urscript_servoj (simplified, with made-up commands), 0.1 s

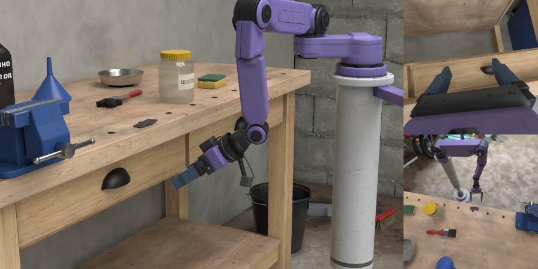R joints 14 -57 78 114 69 -59 13, 471 47 765, 68 -45 -57, 55 84 0, 94. Camera 796 1564 1266, -23 -94 -25, -97 24 -1
servoj([0.2475, -0.9878, 1.3536, 1.9905, 1.1960, -1.0232, 0.2287])
rq_move(0)

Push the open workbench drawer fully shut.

halt
